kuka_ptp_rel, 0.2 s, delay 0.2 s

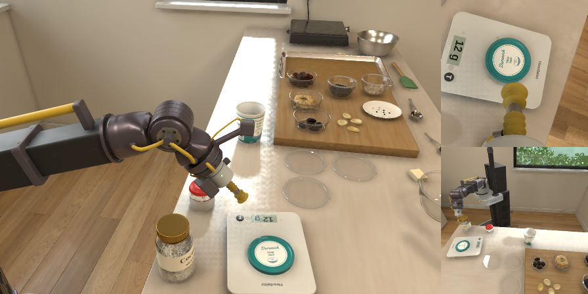R joints -54 104 90 115 0 -66 150, 515 630 175, 37 50 -79, 93 -20 30, 40. Torso joints 568. Camera 906 304 629, -68 48 -56, 58 82 0

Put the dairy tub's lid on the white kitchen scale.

END
